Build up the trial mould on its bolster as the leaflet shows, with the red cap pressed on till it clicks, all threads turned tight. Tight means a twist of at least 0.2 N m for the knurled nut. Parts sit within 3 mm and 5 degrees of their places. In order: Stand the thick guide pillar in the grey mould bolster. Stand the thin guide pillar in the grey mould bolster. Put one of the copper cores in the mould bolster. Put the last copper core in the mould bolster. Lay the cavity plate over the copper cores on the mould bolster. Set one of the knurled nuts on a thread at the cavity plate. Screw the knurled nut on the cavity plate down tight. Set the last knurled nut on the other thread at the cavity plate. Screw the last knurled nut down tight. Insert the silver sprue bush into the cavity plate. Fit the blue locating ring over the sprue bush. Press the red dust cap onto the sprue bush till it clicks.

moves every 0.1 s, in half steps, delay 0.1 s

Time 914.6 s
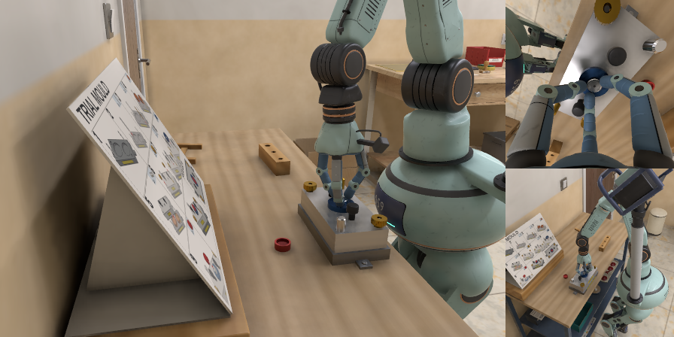C520 R544586436510599497402509480019t500487645i524512645m489506644e575452473

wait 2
Rt500499500i495499499m499500500
Rt500491501i499501500m492504501
Rt500483502i503504501m485508503
R502502501500498500500t500483502i504504501m484509503
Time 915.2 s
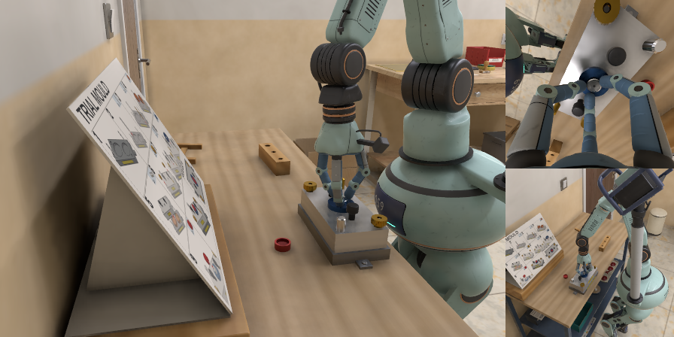C520 R544586436510599498402509480028t500479646i524512646m484509645e575452473

Ri504505501m487508502
R498500499t500495500i504504501m489507502
R497478497504506501500m496502500
R491458492507514504500i503503501m499500500
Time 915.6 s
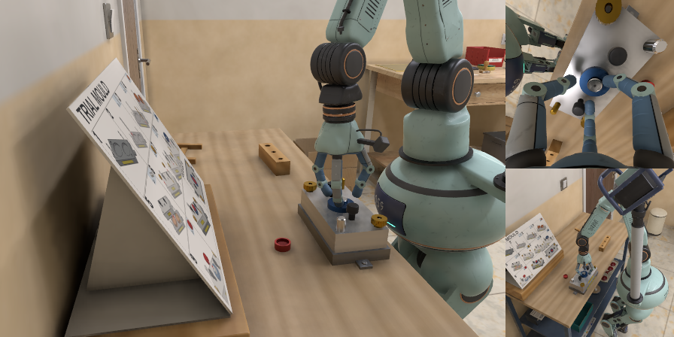C520 R543584436510600498402509481049t500468647i528517647m471517647e576452474

R469464477515532510500i501500500
R448482459523550516500i499499500m501500500
R442498454526560522500
R446506458526562525500i499499500
